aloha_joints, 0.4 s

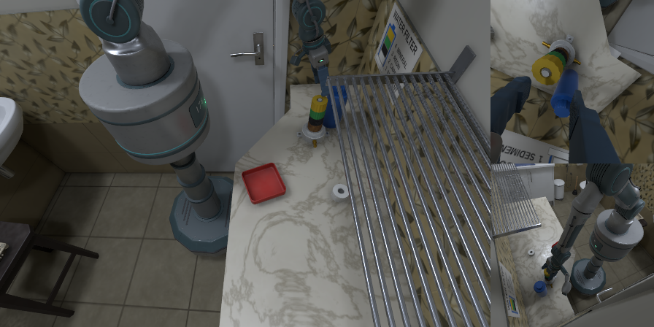R joints -15 46 115 0 3 1, 566 143 224, 27 7 -96, -25 97 0, 67. Torso joints 444. Camera 436 -597 798, -14 55 -83, 99 10 -10
[-0.260, 0.800, 2.004, -0.007, 0.049, 0.011, 0.74, 0.444]

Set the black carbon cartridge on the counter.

[-0.220, 0.927, 2.357, 0.000, -0.808, -0.003, 0.84, 0.444]
